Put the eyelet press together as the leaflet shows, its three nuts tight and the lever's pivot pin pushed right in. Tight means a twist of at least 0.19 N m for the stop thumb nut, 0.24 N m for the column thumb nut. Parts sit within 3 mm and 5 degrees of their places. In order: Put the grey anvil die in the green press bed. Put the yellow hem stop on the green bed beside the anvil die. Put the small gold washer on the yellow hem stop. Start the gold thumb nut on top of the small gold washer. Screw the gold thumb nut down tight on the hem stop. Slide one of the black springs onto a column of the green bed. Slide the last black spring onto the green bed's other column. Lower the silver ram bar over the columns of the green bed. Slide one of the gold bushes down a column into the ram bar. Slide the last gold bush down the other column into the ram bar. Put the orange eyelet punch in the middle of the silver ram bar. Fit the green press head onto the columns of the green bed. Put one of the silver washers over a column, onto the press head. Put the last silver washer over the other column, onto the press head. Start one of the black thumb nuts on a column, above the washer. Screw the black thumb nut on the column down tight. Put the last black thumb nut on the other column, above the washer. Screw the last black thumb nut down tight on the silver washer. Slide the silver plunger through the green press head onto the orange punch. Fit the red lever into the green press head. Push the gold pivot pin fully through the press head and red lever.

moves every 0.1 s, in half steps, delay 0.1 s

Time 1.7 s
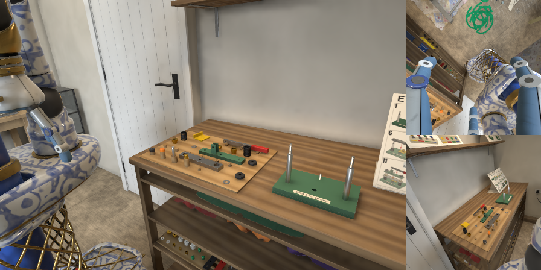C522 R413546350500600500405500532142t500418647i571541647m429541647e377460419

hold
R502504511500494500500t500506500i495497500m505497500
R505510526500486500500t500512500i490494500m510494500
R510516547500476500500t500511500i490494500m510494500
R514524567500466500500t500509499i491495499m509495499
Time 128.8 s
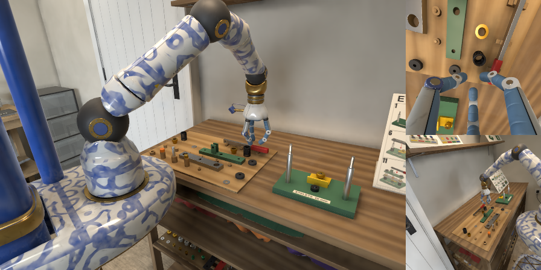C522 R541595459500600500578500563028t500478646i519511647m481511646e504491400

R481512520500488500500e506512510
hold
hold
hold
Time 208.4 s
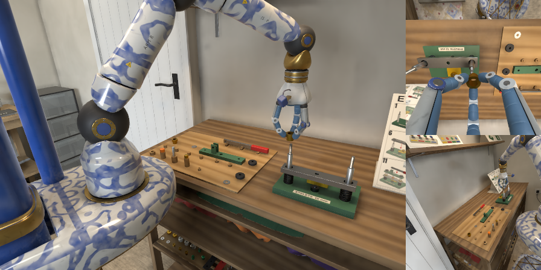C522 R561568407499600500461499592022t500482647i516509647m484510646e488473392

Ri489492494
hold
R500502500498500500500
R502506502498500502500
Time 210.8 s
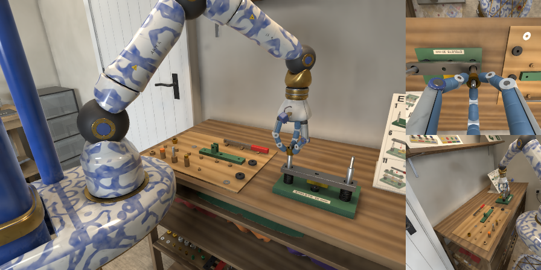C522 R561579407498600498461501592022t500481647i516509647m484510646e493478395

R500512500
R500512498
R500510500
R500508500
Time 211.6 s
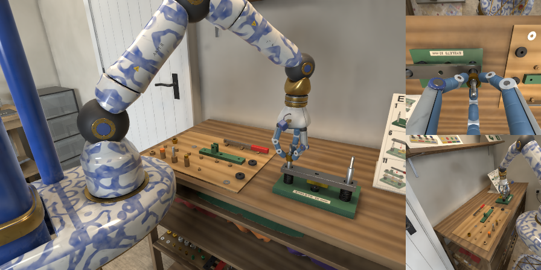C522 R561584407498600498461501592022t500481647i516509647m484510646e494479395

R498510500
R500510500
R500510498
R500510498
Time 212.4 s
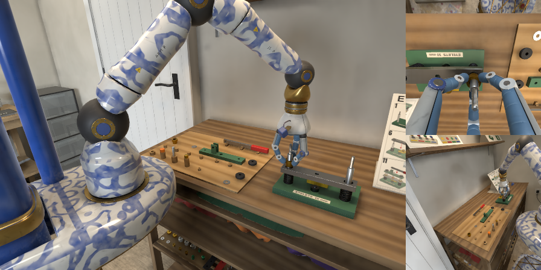C522 R561589407498600498461501592022t500482647i517510647m484510646e496481395

R500510498t501509496i487491493m510494495
R500508498t501508497i488492494m508496497
R500508500t501508496i488492493m509495496
R498508500t501509496i487491493m511494495
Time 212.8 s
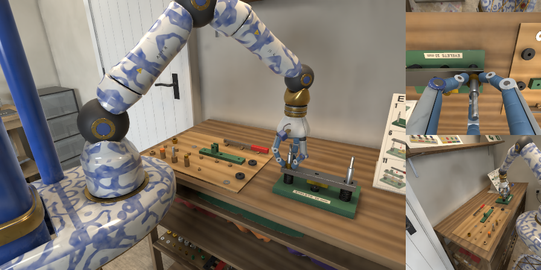C522 R561591407498600498461501592022t500482647i516510647m483510646e497482396

R500504500t501508496i488491493m509495495
R500500500i489492494m509496496
Ri488491493m510496495
Ri488491494m510496496
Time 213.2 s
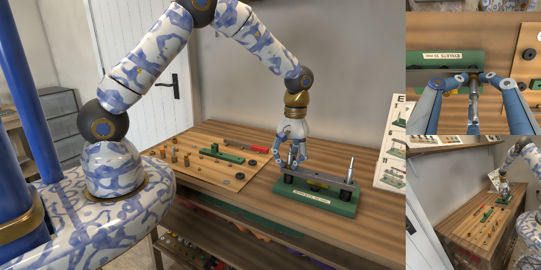C522 R561592407498600498461501592022t500482646i516510647m483510646e497482396

hold
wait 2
Rt500506498i491494496m507497497
Rt500502499i497498499m502499499
Rt500499500i501500500m499500500
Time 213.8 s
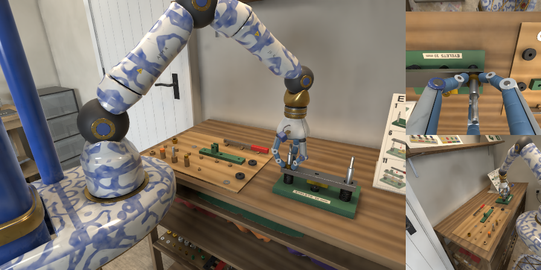C522 R561592407498600498461501592022t500482646i516510647m483510646e497482396

Rt500499500i501501500m499501500
R500500498t500498500i502501500m499501500
Rt500498500i502501500m498501500
Rt500494500i507503500m495503500
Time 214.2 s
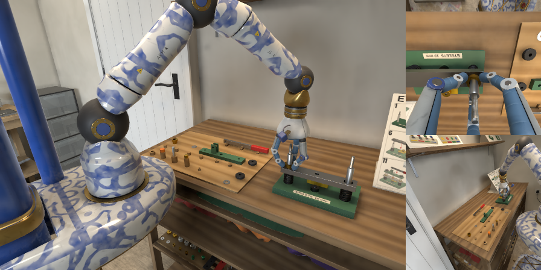C522 R561592407498600498461501592026t500480647i517511647m481511646e497482396

Rt500494500i508504500m495503500
Ri506503500m497502500
Ri502501500
Rt500499500
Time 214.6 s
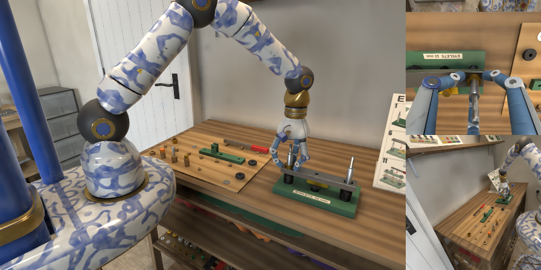C522 R561592407498600498461501592039t500473647i525515647m477514646e497482396

Ri499499500
R500494500
R500480500
R498460500
R498436500
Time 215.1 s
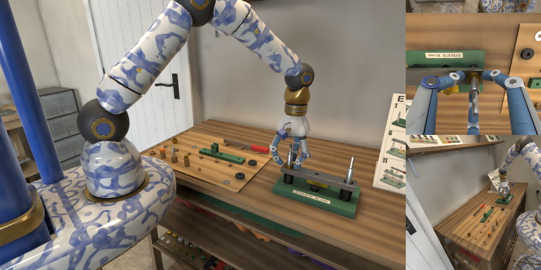C522 R561589407498600498461501592039t500473647i524514647m477514646e496481395

R498418502
R492410507
R482416519
R458454542
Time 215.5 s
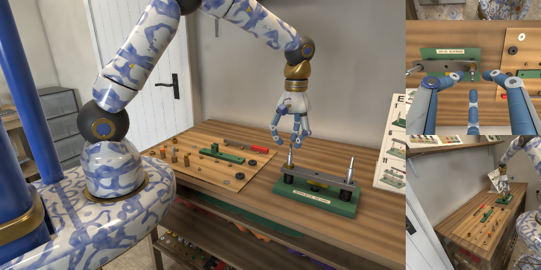C522 R559569409498600498461501592039t500473647i524514647m477514646e487473393

R435494564
R427516572
R425522572500500500500
R426522570
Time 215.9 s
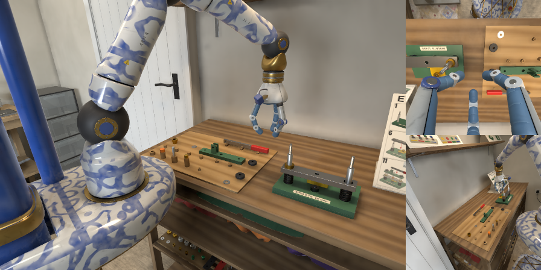C522 R544570423499600498461502592039t500473647i524514647m477514646e479469397

R425522572502500500500
R427524572
R427524570
R426524570
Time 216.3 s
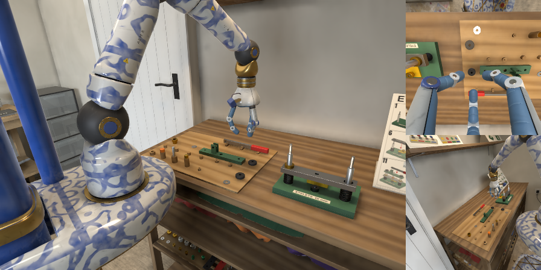C522 R527576439499600498461501592039t500473647i524514647m477514646e473468402

R426524570
R426524570502498500500
R427522572
R427522570
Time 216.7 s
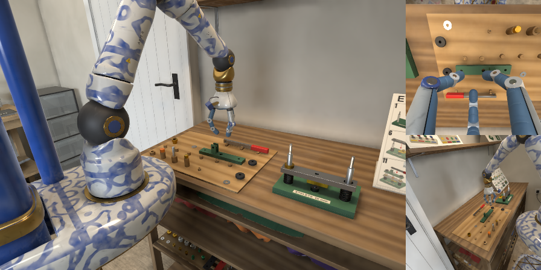C522 R513580453499600499460501592039t500473647i524514647m477514646e469468406

R426524570e477510540
R426524570
R425524572
R427524570
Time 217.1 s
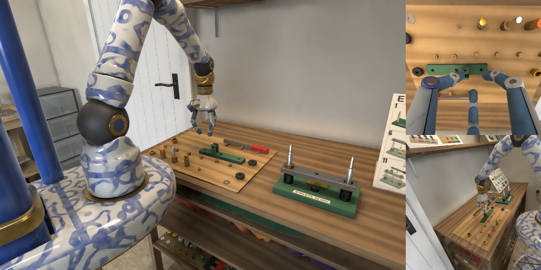C522 R495586470499600499460501592039t500473647i524514647m477514646e464471417

R427522570502500498500
R426522570
R426524570
R427528570
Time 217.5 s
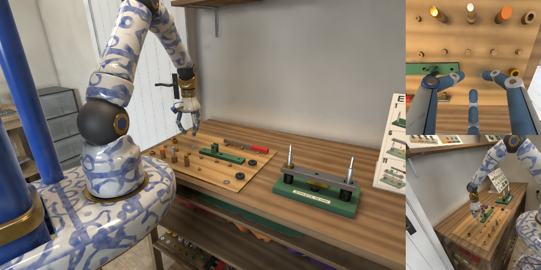C522 R478592486500600499460501592039t500473647i524514647m477514646e458476427

R430530569
R435530562
R443530553
R457524540
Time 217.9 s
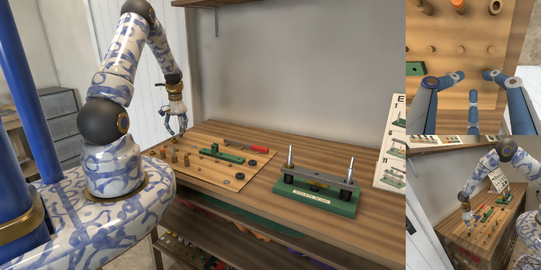C522 R464598500500600499460501592039t500473647i524514647m477514646e453485438

R472518527
R487508514
R497502503
hold
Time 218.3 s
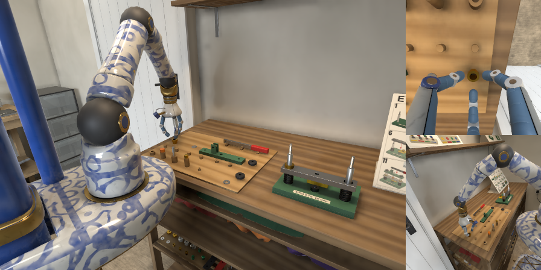C522 R460601503500600499460501592039t500473647i524514647m477514646e451487441

hold
R502512500502498500500
R502524500
R502526500
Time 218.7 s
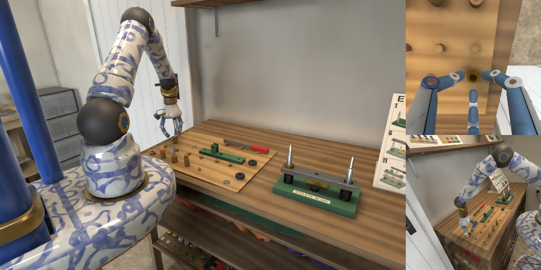C522 R460604503500600500459500591039t500473647i524514647m477514646e452489441

R502522500
R500514500
R500506500
R500500500
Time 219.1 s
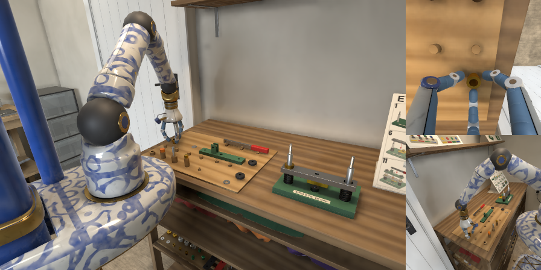C522 R460607503500600500459500591039t500473647i524514647m477514646e452490443

hold
Rt500503500i497498500m502499500
Rt500505500i495497500m504498500
Rt500505500i495497500m504498500
Rt500505500i495497500m504498500
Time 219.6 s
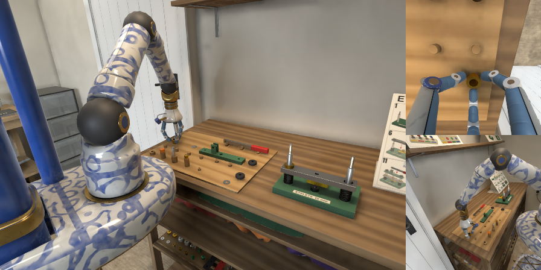C522 R460607503500600500459500591032t500476647i521512647m479512646e452490443

Rt500505500i495497500m504498500
Rt500505500i495497499m504498500
Rt500501500i499499499m504497500
Rt500503498i495497497m503498498
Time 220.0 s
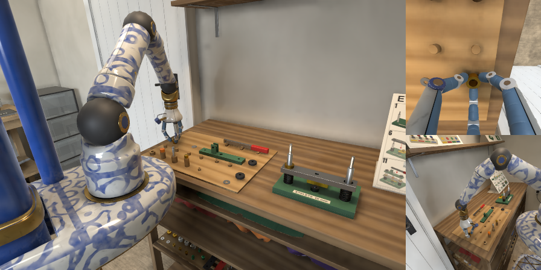C522 R460607503500600500459500591024t500481647i517510647m482510647e452490443

Rt500507497i489494495m508495496
Rt500509496i488494495m509495495
hold
Ri490494496
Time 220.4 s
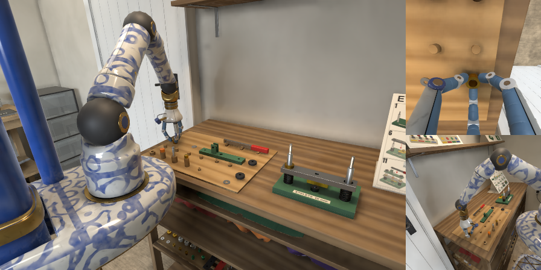C522 R460607503500600500459500591022t500481646i516510647m483510646e452490443

R500496500
R502480498i491493495
R508464493
R523452478
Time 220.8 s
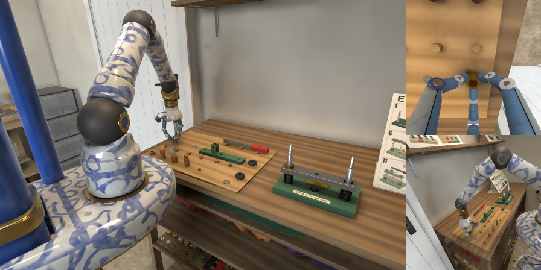C522 R461603503500600501459499591022t500481646i516509647m483510646e452488441

R541448462
R559456445
R569468435e522462454
R574472432t500509496i489493494m510494495
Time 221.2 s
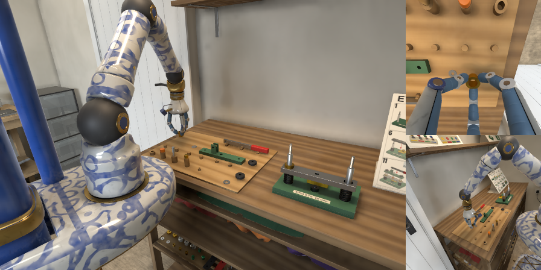C522 R471594494500600501459499591022t500481646i516509647m483510646e456481433

R574472432m509494496
R576472431t500508497i490494495
R576474431t500509496i489493494m510494495
R574474432t500508497i491493496m509495496
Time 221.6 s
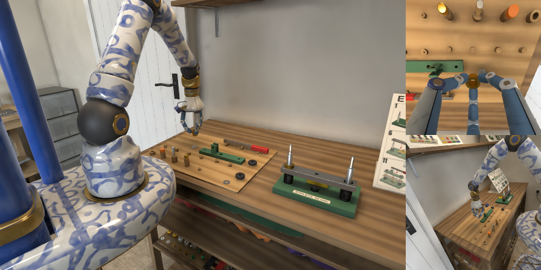C522 R490588477500600501459499591022t500481646i516509647m483510646e463473420

R574472432
R576472431
R576474431i490494495
R576474433
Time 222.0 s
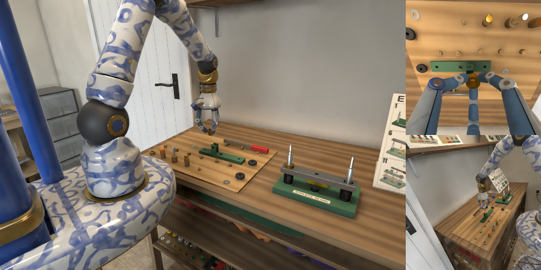C522 R506582462499600501459499591022t500481647i516509647m483510646e467469411

R576472433
R574472432
R574472432500502498500
R574474430
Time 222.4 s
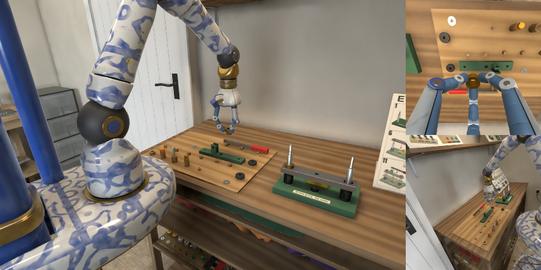C522 R521577449499600501459499591022t500481647i516509647m483510646e470468405

R576474431
R576474433
R574472432
R574472432e525510487
